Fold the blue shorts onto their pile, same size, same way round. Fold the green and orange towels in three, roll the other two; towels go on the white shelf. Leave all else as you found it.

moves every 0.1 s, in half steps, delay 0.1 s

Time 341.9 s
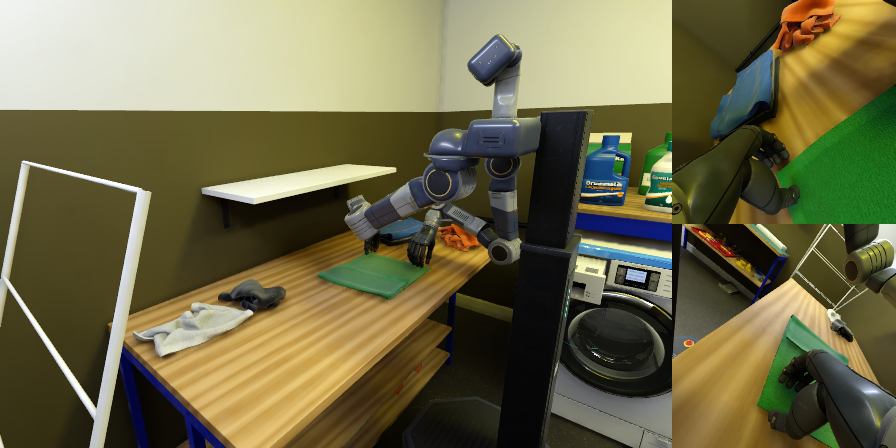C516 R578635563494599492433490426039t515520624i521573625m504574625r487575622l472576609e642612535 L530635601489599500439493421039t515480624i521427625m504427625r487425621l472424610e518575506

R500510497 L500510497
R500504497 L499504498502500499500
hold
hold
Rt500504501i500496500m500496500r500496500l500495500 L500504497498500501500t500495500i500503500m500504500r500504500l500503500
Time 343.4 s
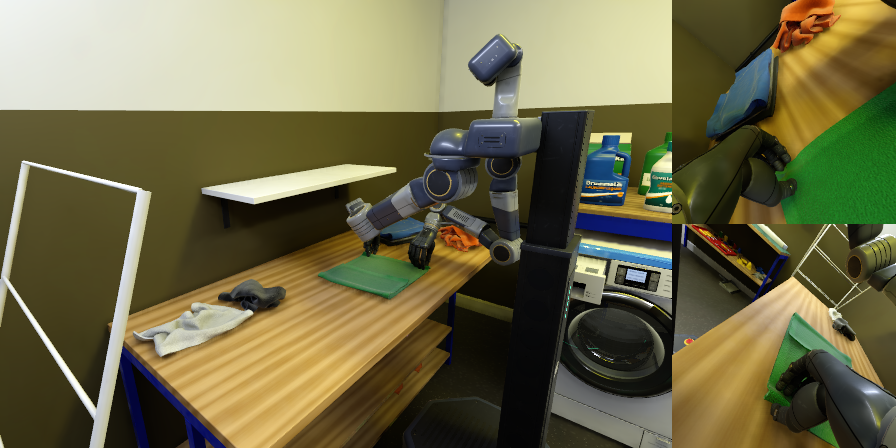C516 R578636563493599493433490426013t515530624i521559626m504559626r487559622l472560609e643612535 L531636602491600500439495421017t515470625i521434626m504442626r487441622l472440610e518576506

Rt500506500i500494500m500494500r500495500l500495500 Lt500496499i500509499m500506499r500505500l500506500
R500504500t500507499i500494499m500494499r500495500l500495500 Lm500506500r500505500l500506499
Rt500507500i500493499m500493499r500495500l500495500 Li500506500m500505500r500505500l500506499
Rt500507499r500495500l500495500 Li500506500m501506500r500505500
Rt501508498i499496499m500497499r500495500l500496500 Li500507499r500505500
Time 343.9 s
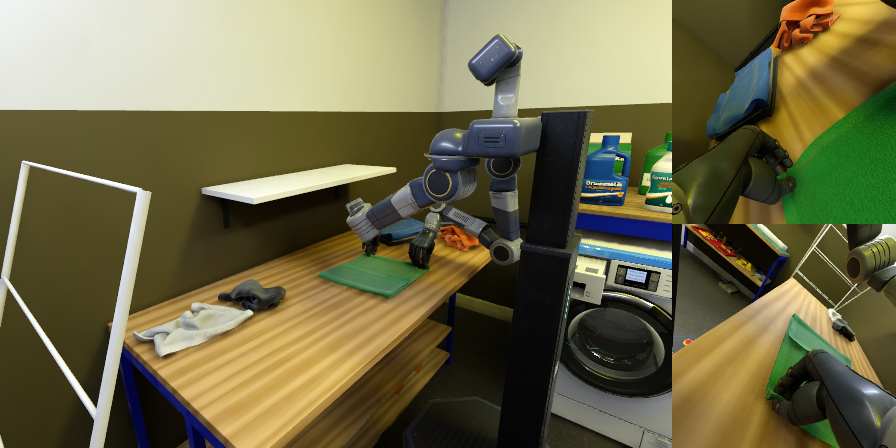C516 R578636563493599492433489426003t515535626i521552626m504552627r487551622l472552609e643612535 L531636601491600500439494421007t514468625i521442626m503449626r487449622l472450609e518576506

Rt502520493i499489496m501493497 Li500508499
Rt503530488i498483493m501490495 Li500507498
Rt504533485i498482492m501489494 Li500507498
Lt501485496i499506498m500506497
Lt503475491i498510495m500508495
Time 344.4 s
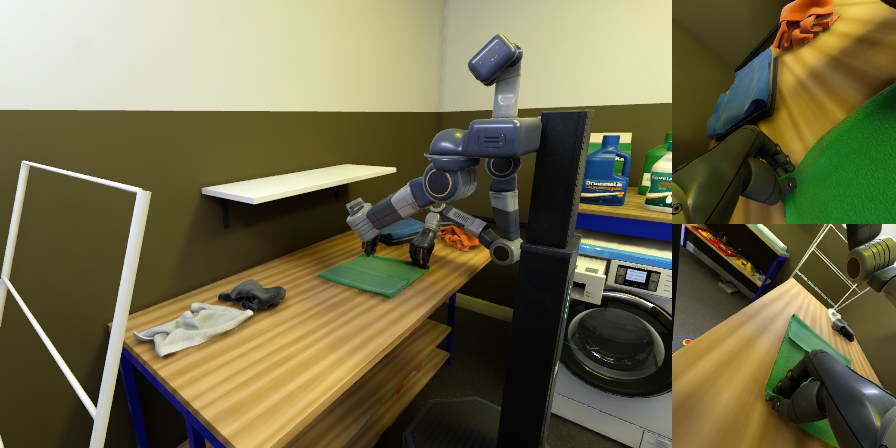C516 R578636563493599492433489426001t515536625i522551626m505552626r487548622l472549609e643612535 L531636602491600500439494421004t515469625i522450625m504451627r487453622l472451609e518576506

Lt504467486i498515493m501511494
hold
Lt504469487
hold
hold
L499504498i499516493
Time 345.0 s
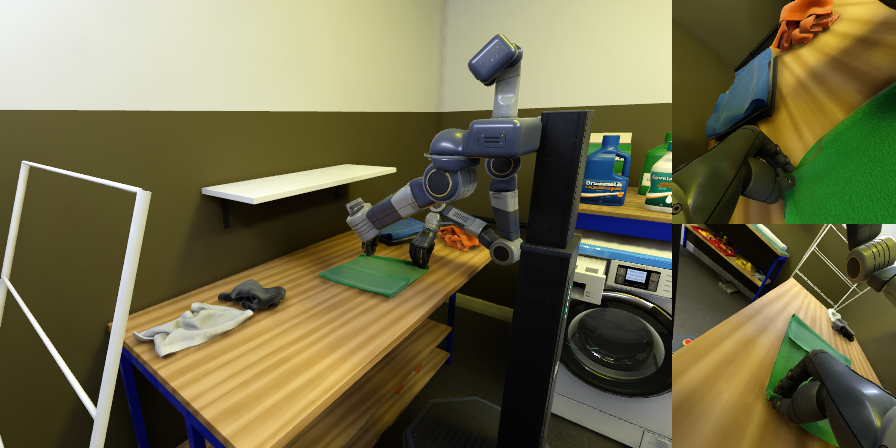C516 R578636563493599492433489426000t515536625i521551626m505552626r487548622l472549609e643612535 L530636602491600500439494421000t515466625i521450625m504451627r487453622l472451609e518576506

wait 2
Lt503469487
hold
R502502499 L499504496
R499496496502500499500 L498498494503500500500
R497490492 L497490490505500504500
R493480488503500498500 L494480485509500506500
R491472484505500496500 L490472483511500504500
